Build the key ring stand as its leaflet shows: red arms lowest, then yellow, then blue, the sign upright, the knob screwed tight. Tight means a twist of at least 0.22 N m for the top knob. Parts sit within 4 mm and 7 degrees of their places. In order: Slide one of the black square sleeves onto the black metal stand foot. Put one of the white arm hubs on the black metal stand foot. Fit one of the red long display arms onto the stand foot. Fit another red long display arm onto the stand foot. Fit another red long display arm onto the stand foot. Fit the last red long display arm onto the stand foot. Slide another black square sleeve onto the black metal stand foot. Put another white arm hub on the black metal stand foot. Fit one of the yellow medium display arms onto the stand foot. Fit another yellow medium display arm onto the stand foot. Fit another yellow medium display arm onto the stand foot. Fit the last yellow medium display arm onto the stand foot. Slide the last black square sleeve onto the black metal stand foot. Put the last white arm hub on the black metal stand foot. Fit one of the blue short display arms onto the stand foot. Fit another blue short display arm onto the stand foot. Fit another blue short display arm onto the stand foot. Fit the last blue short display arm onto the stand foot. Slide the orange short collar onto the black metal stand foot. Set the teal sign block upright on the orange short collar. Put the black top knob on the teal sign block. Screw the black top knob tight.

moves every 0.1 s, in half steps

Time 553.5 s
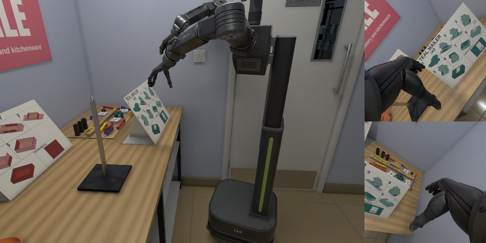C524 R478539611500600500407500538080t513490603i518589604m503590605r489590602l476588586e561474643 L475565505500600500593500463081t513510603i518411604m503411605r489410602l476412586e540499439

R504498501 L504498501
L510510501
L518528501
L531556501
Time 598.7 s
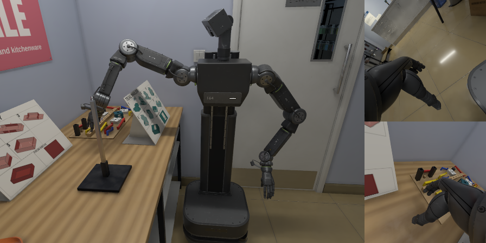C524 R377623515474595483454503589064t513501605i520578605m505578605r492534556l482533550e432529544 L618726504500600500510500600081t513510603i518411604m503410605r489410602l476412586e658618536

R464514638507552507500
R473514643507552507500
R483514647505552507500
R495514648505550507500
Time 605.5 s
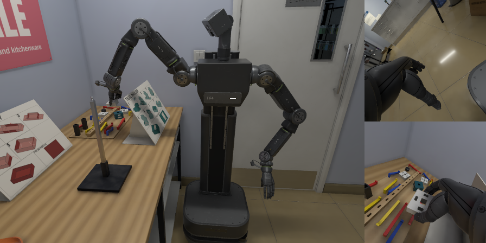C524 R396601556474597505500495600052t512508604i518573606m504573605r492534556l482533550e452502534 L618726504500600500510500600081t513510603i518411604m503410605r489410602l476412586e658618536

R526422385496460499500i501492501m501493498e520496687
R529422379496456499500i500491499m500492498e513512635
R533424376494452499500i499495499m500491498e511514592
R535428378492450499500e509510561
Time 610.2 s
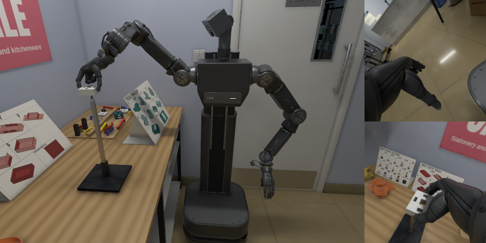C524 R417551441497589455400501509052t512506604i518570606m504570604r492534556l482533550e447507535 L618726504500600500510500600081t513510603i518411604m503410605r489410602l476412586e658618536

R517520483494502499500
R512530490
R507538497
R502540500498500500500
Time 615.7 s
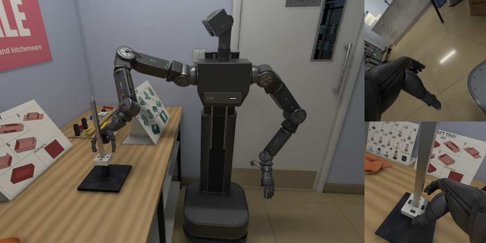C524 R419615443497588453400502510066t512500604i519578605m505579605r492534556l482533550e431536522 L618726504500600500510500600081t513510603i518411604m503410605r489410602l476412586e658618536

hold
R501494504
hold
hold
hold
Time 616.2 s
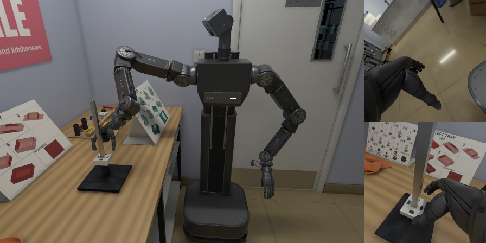C524 R419614443497588453400502510066t512500604i519578605m505579605r492534556l482533550e431536524 L618726504500600500510500600081t513510603i518411604m503410605r489410602l476412586e658618536

R490494519503498496500t500506500i500493500m500494500
R478488539506496491500t500512500i500487500m500488500e488502553
R461486566509494485500t500512500i500486500m500488500e487496581
R445490585512492482500t500511500i500487500m500488500e498476589
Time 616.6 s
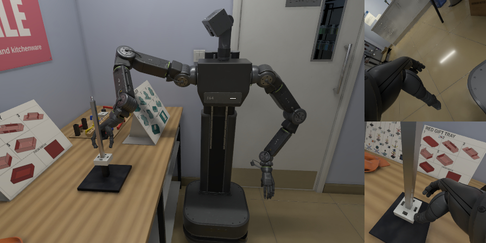C524 R416613448501589455400505508046t512509604i519567605m505569605r492534556l482533550e430536531 L618726504500600500510500600081t513510603i518411604m503410605r489410602l476412586e658618536

R431496599514492482500t500511500i500490500m500488500e509458583
R417500608513492484500t500510500i500496500m500493500e522444569
R409502615513494486500t500503500i500497500m500495500e526440558
R406506619512494488500t500503500e526446546
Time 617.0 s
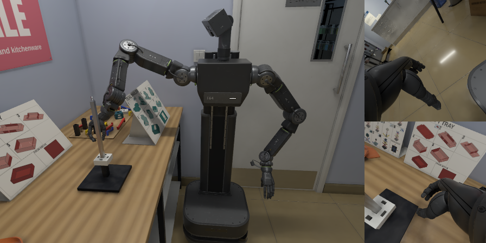C524 R405613465512592462401515504026t512520605i519559605m505559605r492534556l482533550e432528543 L618726504500600500510500600081t513510603i518411604m503410605r489410602l476412586e658618536

R406506621512494492500t501507498i500496499m500496499r500500499l500500499
R410510621511494494500t500501500i500499500m500499500r500500499l501500500
R416510623509494496500t501509498i500496499m500496499l500500499
R421512626509494498500t502518494i499492498m499491497r500500498l500500498
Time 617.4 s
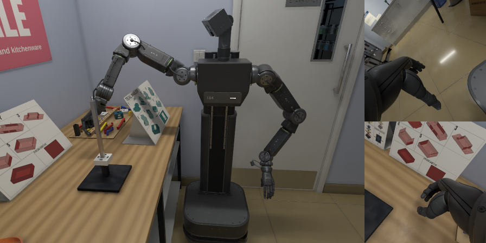C524 R391615484518593468402520501020t513523604i520556605m505556605r492534555l482533550e435522548 L618726504500600500510500600081t513510603i518411604m503410605r489410602l476412586e658618536

R429512629508494501500t500498501i500501501m500501501r500500501l500500501
R436512633507496503500r500500501l500500501
R446512638507496505500
R457514641507496507500
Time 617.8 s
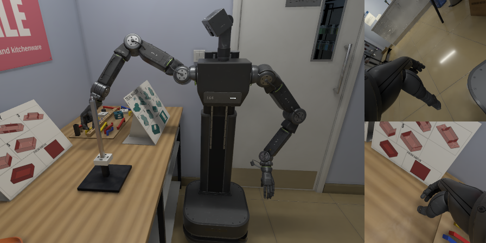C524 R381618505519594471402519499020t513523605i519556606m505557605r492534555l482533550e437523557 L618726504500600500510500600081t513510603i518411604m503410605r489410602l476412586e658618536

R471516643504498511500t500498500
R485518646502500513500
R502520643499502514500
R520520634497502516500
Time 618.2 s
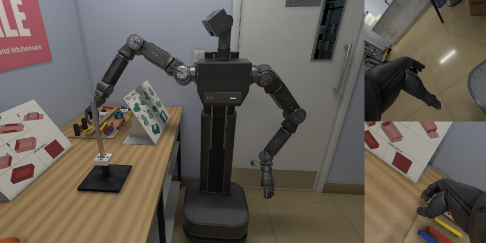C524 R377621528513595472401513498023t513521605i520557606m505557606r492534555l482533550e440522565 L618726504500600500510500600081t513510603i518411604m503410605r489410602l476412586e658618536

R531518618497504518500
R536516598496504520500
R535512576497506518500
R530510555495506515500
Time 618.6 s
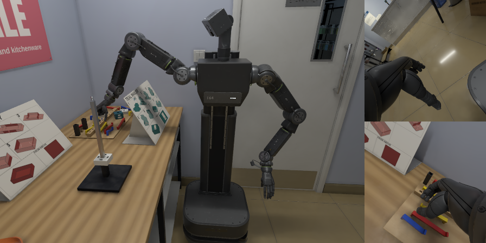C524 R382624545504595470400504500023t513521605i520557606m505557606r492534555l482533550e439518555 L618726504500600500510500600081t513510603i518411604m503410605r489410602l476412586e658618536

R522506533
R513504517
hold
hold
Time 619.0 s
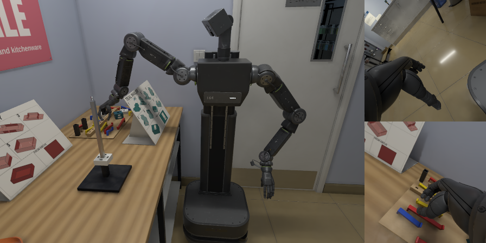C524 R385625549499595468400500502023t513521605i520557606m505557606r492534555l482533550e439518554 L618726504500600500510500600081t513510603i518411604m503410605r489410602l476412586e658618536

hold
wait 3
R501500496
hold
hold
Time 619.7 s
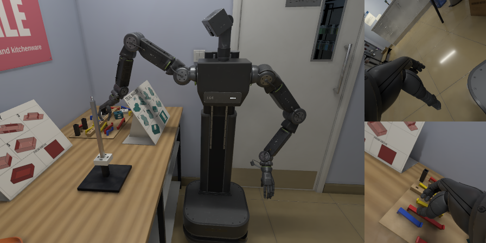C524 R385625548499595468400500502023t513521605i520557606m505557606r492534555l482533550e439518554 L618726504500600500510500600081t513510603i518411604m503410605r489410602l476412586e658618536

hold
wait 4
R503518505
R502538511500502500500
R502558513
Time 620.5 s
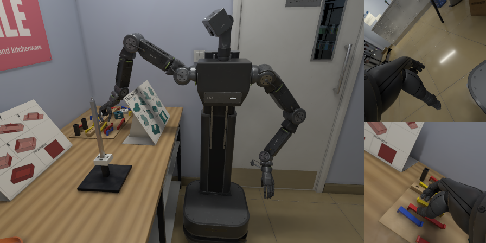C524 R385628549500595468400500502023t513521605i520557606m505557606r492534555l482533550e438520554 L618726504500600500510500600081t513510603i518411604m503410605r489410602l476412586e658618536

R502568511
R503564507500502500500
R501552504
R504532503
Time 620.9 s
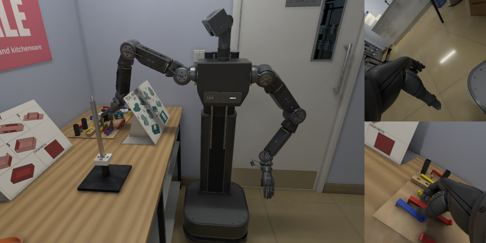C524 R385638550499595468400500503023t513521605i520557606m505557606r492534555l482533550e433529554 L618726504500600500510500600081t513510603i518411604m503410605r489410602l476412586e658618536

R502516500
hold
hold
hold
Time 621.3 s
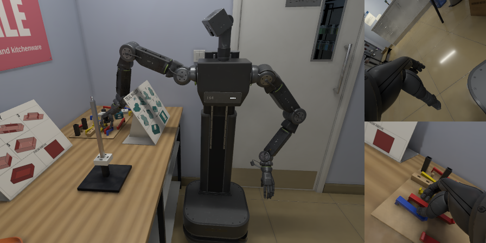C524 R385640550499595468400500503023t513521604i520557606m505557606r492534555l482533550e432530554 L618726504500600500510500600081t513510603i518411604m503410605r489410602l476412586e658618536

Rt500503500i498493500m498491500
Rt501512500
Ri499492500
hold
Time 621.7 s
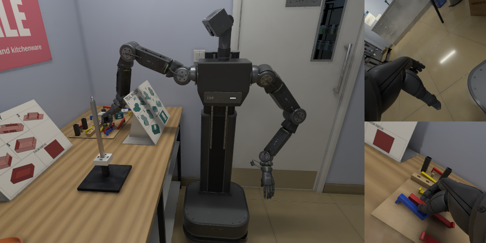C524 R385640551499595468400500503009t514529605i518551606m503550606r492534555l482533550e432530554 L618726504500600500510500600081t513510603i518411604m503410605r489410602l476412586e658618536

Ri500496499m500496498
Ri499493498m500494498
Rm500492497
Rt500505499m500491496
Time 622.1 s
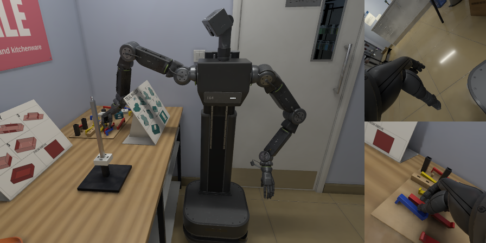C524 R385639551499595468400500503008t514528606i518549606m503548606r492534555l482533550e432530554 L618726504500600500510500600081t513510603i518411604m503410605r489410602l476412586e658618536

Rt500506498i500495498m501491495
Rt500507498i500497499
Rt500508498i500498499m501494496
Rt500509498i500499500m501496497
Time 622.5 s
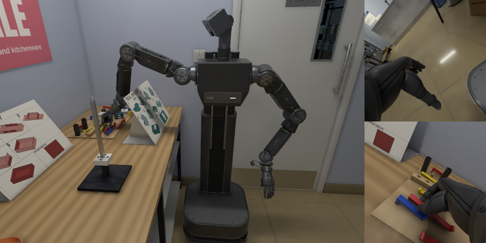C524 R385639551499595468400500503008t514526606i518548605m504546604r492534555l482533550e432530554 L618726504500600500510500600081t513510603i518411604m503410605r489410602l476412586e658618536

Rm500498498
Rm500499499
hold
hold
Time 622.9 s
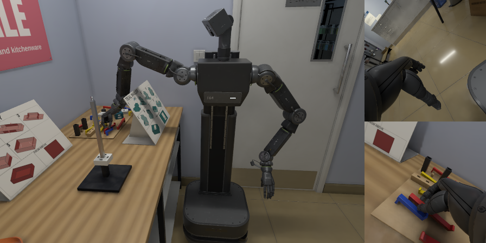C524 R385639551499595468400500503008t514528606i518550606m504548604r492534555l482533550e432530554 L618726504500600500510500600081t513510603i518411604m503410605r489410602l476412586e658618536

hold
hold
R502482498
R500460498
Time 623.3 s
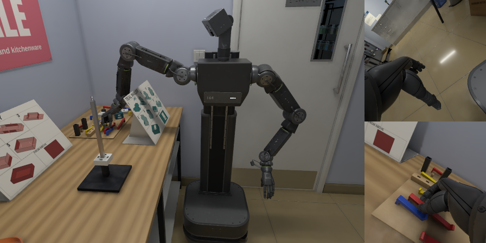C524 R385639550499595468400500503008t514528606i518550606m504548604r492534555l482533550e432530554 L618726504500600500510500600081t513510603i518411604m503410605r489410602l476412586e658618536

R499432494502494502500m499500501
R497412485502486502500m499499502
R494402468502474500500
R489400451504466501500m500496500
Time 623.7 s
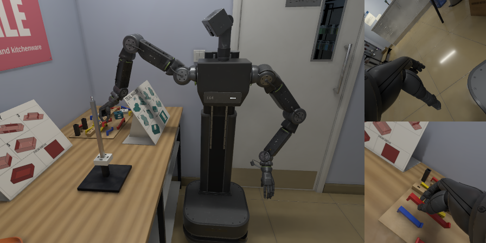C524 R384625547501595469400500494008t513529605i518550606m503550607r492534555l482533550e438520555 L618726504500600500510500600081t513510603i518411604m503410605r489410602l476412586e658618536

R486410434504458501500i500496499m501495498e540448505
R485422420506454501500m501493496
R488440410506452501500
R494454403506450501500
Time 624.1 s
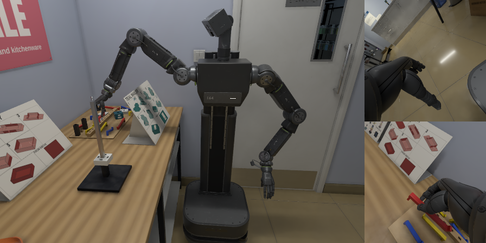C524 R382614535508596473405500470008t514528606i518550606m503547606r492534555l482533550e443513554 L618726504500600500510500600081t513510603i518411604m503410605r489410602l476412586e658618536

R496470400504450503500
R503486397504450501500
R507502396504452501500
R509516398504454501500
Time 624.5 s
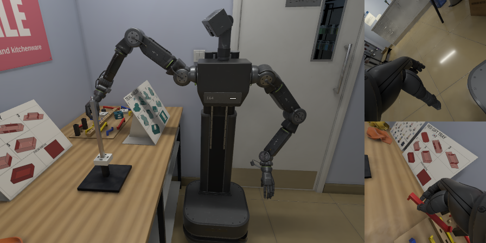C524 R382612519514597479416501445008t514528606i518550606m503547606r492534555l482533550e442513546 L618726504500600500510500600081t513510603i518411604m503410605r489410602l476412586e658618536

R509526408502460502500
R509530420502466502500
R506530438500474502500
R505526454500482500500
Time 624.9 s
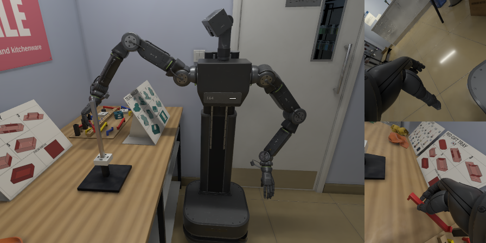C524 R383617506517597483428501431008t514528606i518550606m503547606r492534555l482533550e438518542 L618726504500600500510500600081t513510603i518411604m503410605r489410602l476412586e658618536

R503518472500488500500
hold
hold
hold
hold
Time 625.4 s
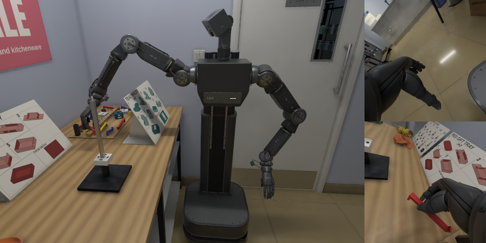C524 R383618504518597484430501428008t514528606i518550606m503547606r492534555l482533550e436520540 L618726504500600500510500600081t513510603i518411604m503410605r489410602l476412586e658618536

hold
hold
hold
R502498502
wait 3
L502502500
R502508500e501508494 L502510500e500510500
R502522500e501522494 L500524500e500524500
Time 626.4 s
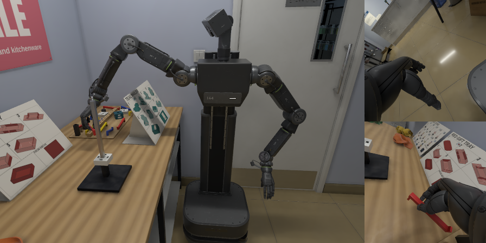C524 R383619504518597484430501428008t514528606i518550606m503547606r492534555l482533550e436521540 L618727504500600500510500600081t513510603i518411604m503410605r489410602l476412586e658618536

R502534500e501534494 L500536500e500536500
R502534500e502536498 L500538500e502538500
R502524500 L502526500
hold
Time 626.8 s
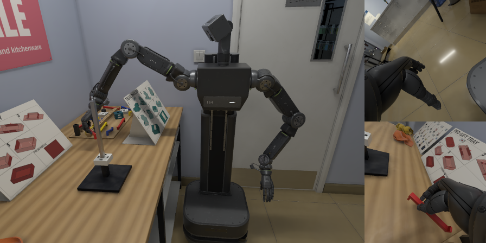C524 R383624504518597484430501428008t514528606i518550606m503547606r492534555l482533550e436526540 L618732504500600500510500600081t513510603i518411604m503410605r489410602l476412586e658624536

hold
hold
hold
R505490485500498500500
R508480467502492500500
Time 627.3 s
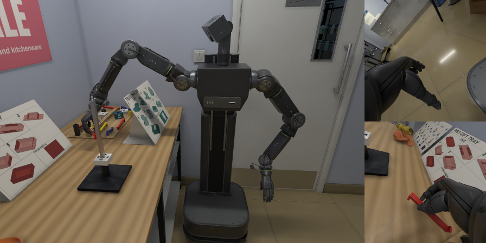C524 R383624503518597484431501428008t514528606i518550606m503547606r492534555l482533550e436526540 L618732504500600500510500600081t513510603i518411604m503410605r489410602l476412586e658624536

R511468441502484502500
R509462418504474503500
R509462398504466503500
R509466388504458501500
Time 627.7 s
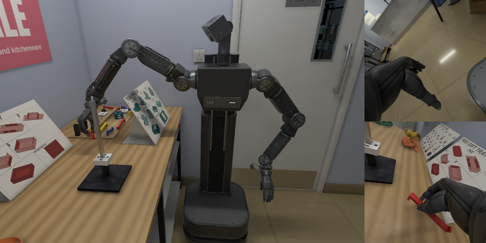C524 R384619492518598488440501420008t514528606i518550606m503547606r492534555l482533550e438525532 L618732504500600500510500600081t513510603i518411604m503410605r489410602l476412586e658624536

R512470382504456501500
R516474383504454501500e507526420
R522476384504454501500
R528474383504452501500
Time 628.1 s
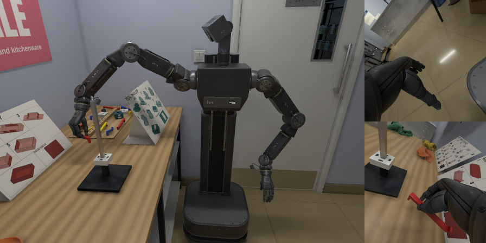C524 R385615473520598496461504408008t514528606i518550606m503547606r492534555l482533550e439528519 L618732504500600500510500600081t513510603i518411604m503410605r489410602l476412586e658624536

R538474383504452503500
R546474383502454502500
R556476388502458500500e509530451
R560478397502460500500e507528461
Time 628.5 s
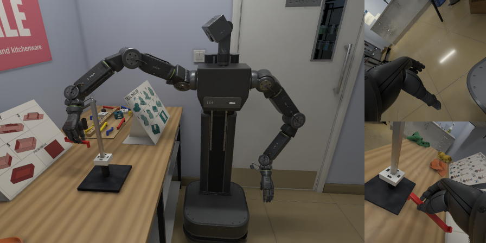C524 R391611454520598503486506401008t514528606i518550606m503547606r492534555l482533550e441534508 L618732504500600500510500600081t513510603i518411604m503410605r489410602l476412586e658624536

R559484413502468500500e506522471
R556486431502474502500e506512479
R548492448500482502500
R540494463500488500500
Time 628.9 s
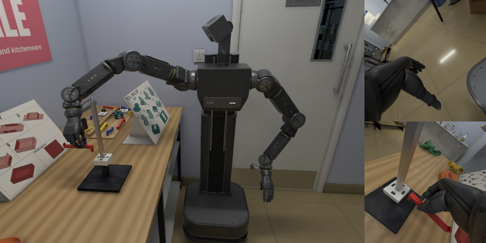C524 R400609442518598508502508400008t514528606i518550606m503547605r492534555l482533550e442536504 L618732504500600500510500600081t513510603i518411604m503410605r489410602l476412586e658624536

hold
R514498490
R507498497498498500500
hold
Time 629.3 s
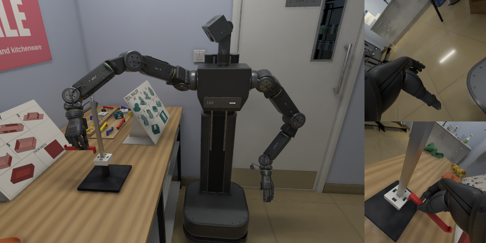C524 R403609439518598509505508400008t514528606i518550606m503547605r492534555l482533550e443536503 L618732504500600500510500600081t513510603i518411604m503410605r489410602l476412586e658624536

hold
hold
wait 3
R507502503499498504500e498494510
R511506504499496508500e497488514
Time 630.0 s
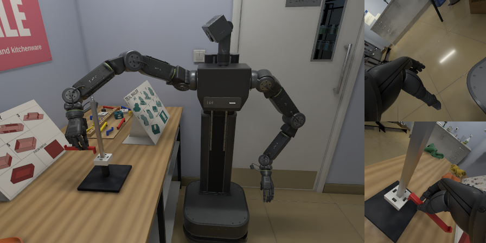C524 R403610439518598508506507400008t514528606i518550606m503547605r492534555l482533550e442536503 L618732504500600500510500600081t513510603i518411604m503410605r489410602l476412586e658624536

R517512505498496510500e497486516
R518516503498496510500e497488514
R516520503499496508500e496496509
R510524502
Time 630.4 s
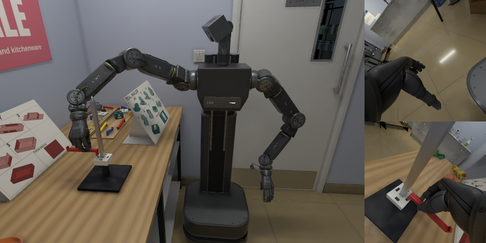C524 R405612439513599508508507401008t514528606i518550606m503547605r492534555l482533550e442534505 L618732504500600500510500600081t513510603i518411604m503410605r489410602l476412586e658624536

hold
R502510502
hold
hold
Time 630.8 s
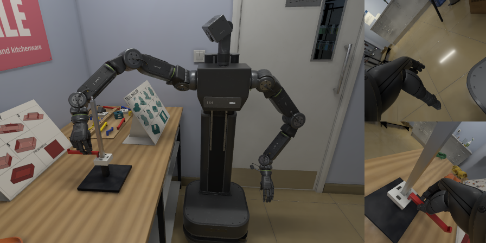C524 R406615439512599508508507401008t514528606i518550606m503547605r492534555l482533550e441535506 L618732504500600500510500600081t513510603i518411604m503410605r489410602l476412586e658624536

hold
R502508500
R502516500
R502516502
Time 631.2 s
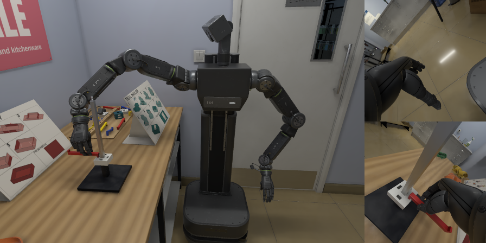C524 R406616439512599508508507401008t514528606i518550606m503547605r492534555l482533550e441536505 L618732504500600500510500600081t513510603i518411604m503410605r489410602l476412586e658624536

hold
hold
hold
hold
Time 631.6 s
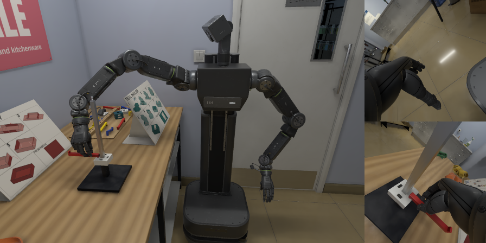C524 R406617439512599508508507401008t514528606i518550606m503547605r492534555l482533550e441537505 L618732504500600500510500600081t513510603i518411604m503410605r489410602l476412586e658624536

Rt500504499i500498500m500501500
Rt499500500i500499500m500499500
Rt500499500i500501500m500501500
Rt500498500i500502500m500501500
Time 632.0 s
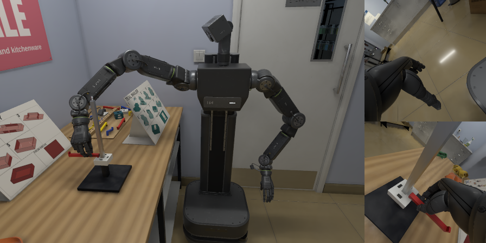C524 R406617439512599508508507401010t514526606i518551607m503548606r492534555l482533550e441537505 L618732504500600500510500600081t513510603i518411604m503410605r489410602l476412586e658624536

Rt500498500i499503500m500502500
R502494500t500497500i500503500m500503500
R500478500t499493499i501507499m501508500
R498458500t499495499i502505499
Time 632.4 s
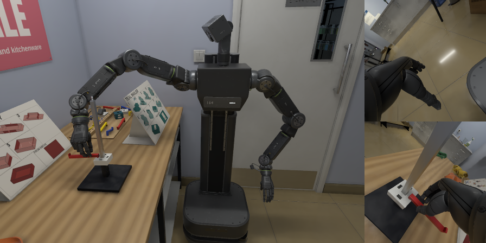C524 R405616439512599508508507401020t514522605i518556606m504554606r492534555l482533550e441536505 L618732504500600500510500600081t513510603i518411604m503410605r489410602l476412586e658624536

R494444501500506502500t499497499
R488438508500512502500t499500499m501502499
R477440524498522502500
R463446544498530502500i500499500
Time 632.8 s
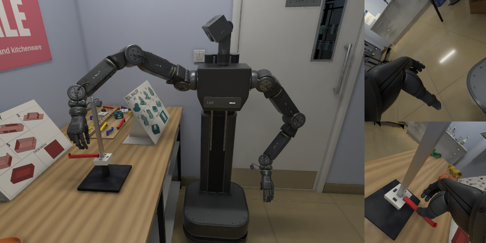C524 R403607441511599506501506400024t513521604i520558606m505557605r492534555l482533550e443531507 L618732504500600500510500600081t513510603i518411604m503410605r489410602l476412586e658624536

R446454571498538502500
R434464593500544502500
R424474612500550502500
R420484621500552502500
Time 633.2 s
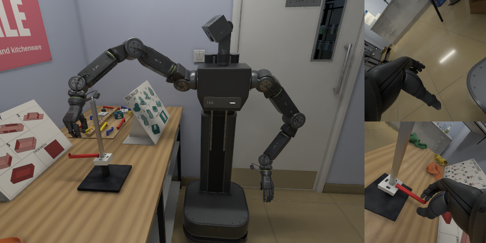C524 R392601455511599502476505403023t513521604i519557606m505557605r492534555l482533550e443524516 L618732504500600500510500600081t513510603i518411604m503410605r489410602l476412586e658624536

R417492627500552502500
R417498629500552502500
R418502631500552502500
R418506631500554502500
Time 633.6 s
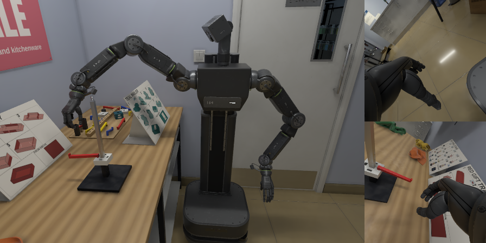C524 R379601475511599498450504414023t513521604i519557606m505557605r492534555l482533550e442521527 L618732504500600500510500600081t513510603i518411604m503410605r489410602l476412586e658624536

R420510632500554502500
R420514632500552502500
R423516630500552502500
R425520630500552502500
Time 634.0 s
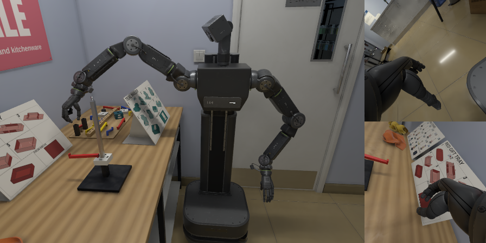C524 R367603496509599494427503432023t513521604i519557606m505557605r492534555l482533550e440522534 L618732504500600500510500600081t513510603i518411604m503410605r489410602l476412586e658624536

R427524629500554502500
R427526629502554502500
R429530629501554504500
R431534629501554504500
